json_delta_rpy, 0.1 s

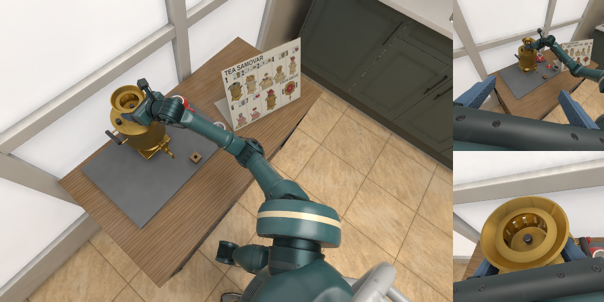R 577 -532 289, 79 -28 -54, -34 -94 0, 80. L 378 44 572, 29 -83 -48, -96 -26 -12, 110. Base. Camera 240 -121 971, -1 -41 -91, -98 -16 8

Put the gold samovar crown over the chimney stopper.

{"right": {"position": {"x": 0.1, "y": -0.1, "z": -4.7}, "grip": 0.64}}
